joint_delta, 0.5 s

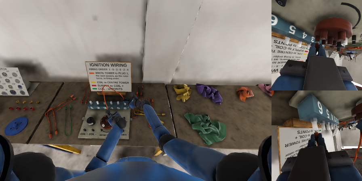R joints -19 17 61 59 -42 106, 605 96 119, 45 76 -47, -86 51 0, 13. L joints -23 -9 97 -46 -72 -104, 471 214 98, 54 52 -66, -70 72 0, 13. Torso joints 819. Base. Head 0 52. Camera 104 0 912, 62 0 -79, 0 -100 0

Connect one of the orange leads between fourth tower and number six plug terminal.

R500515453526514463487 L503507472503514510487 T499 B500500500
